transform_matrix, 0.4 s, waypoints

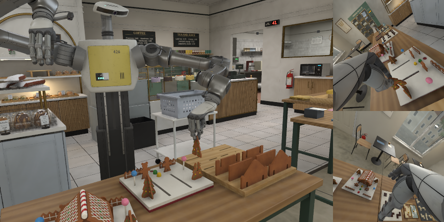R 604 -200 1322, 0 0 -100, 100 0 0, 104, tips 9 -10 133, 25 112 135, 7 113 135, -11 113 131. L 592 316 1006, 2 -5 -100, -37 93 -5, 0, tips 17 -42 134, 18 -60 135, 7 -48 70, -11 -46 62. Base. Camera 1492 -14 1298, -96 22 -19, 23 97 -4
right matrix: 0.000 1.000 -0.003 0.604 1.000 0.000 -0.002 -0.200 -0.002 -0.003 -1.000 1.322; gripper: 0.104; thumb: 0.009 -0.010 0.133; index: 0.025 0.112 0.135; middle: 0.007 0.113 0.135; ring: -0.011 0.113 0.131
left matrix: -0.929 -0.371 0.020 0.592 -0.371 0.927 -0.048 0.316 -0.001 -0.052 -0.999 1.006; gripper: 0.000; thumb: 0.017 -0.042 0.134; index: 0.018 -0.060 0.135; middle: 0.007 -0.048 0.070; ring: -0.011 -0.046 0.062
base: 0.000 0.000 0.000

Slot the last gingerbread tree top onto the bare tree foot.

right matrix: 0.000 1.000 -0.002 0.603 1.000 0.000 -0.001 -0.200 -0.001 -0.002 -1.000 1.323
left matrix: -0.930 -0.367 0.023 0.593 -0.368 0.928 -0.059 0.317 0.000 -0.063 -0.998 0.960; thumb: 0.017 -0.047 0.132; index: 0.018 -0.054 0.133; ring: -0.011 -0.045 0.062
